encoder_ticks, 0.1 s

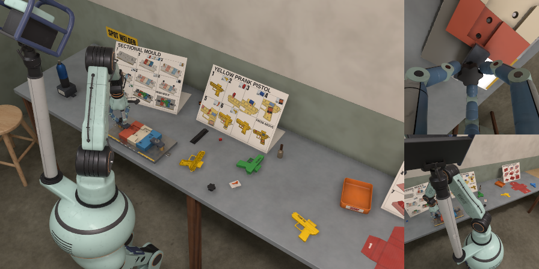R joints -35 29 107 -9 39 -141, 369 276 76, -1 -1 -100, -100 -5 1, 31, tips 0 -26 146, 20 11 146, -18 11 146. Torso joints 254. Base. Camera -675 -955 1444, 59 42 -68, 58 -82 0
1645,2373,3262,1949,2488,444,31,0,-26,146,20,11,146,-18,11,146,254,0,0,2048

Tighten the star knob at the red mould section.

1646,2373,3262,1948,2488,786,15,0,-14,141,4,3,139,-3,2,138,254,0,0,2048
